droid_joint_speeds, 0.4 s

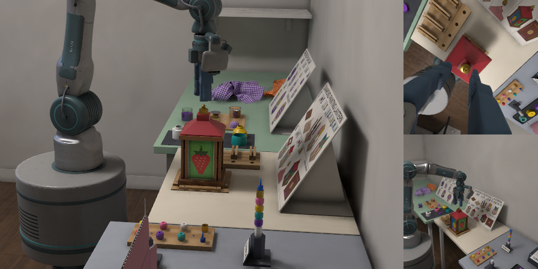R joints 65 1 105 0 73 145, 207 -385 257, 0 -1 -100, -50 -87 1, 40. Torso joints 26. Base. Camera -904 -1453 637, 68 66 -30, 70 -71 1

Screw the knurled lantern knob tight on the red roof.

[0.00, -0.02, -0.17, 0.00, 0.19, 0.00, 0.56, 0.000, 0.000, 0.000, 0.000]
